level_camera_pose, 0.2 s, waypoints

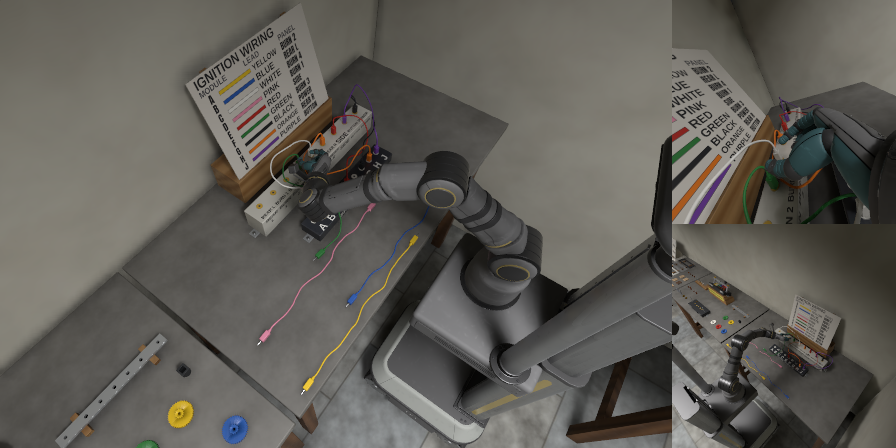R -73 840 733, -57 41 71, 77 -2 64, 16, tips 13 20 104, 13 59 105, 5 37 62. Base. Camera 1873, 1 85 52, 100 -1 0
R482710433443541571577498564016t500500500i500500500m500500500 B500500500

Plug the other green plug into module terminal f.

R483703427436543564570496572016
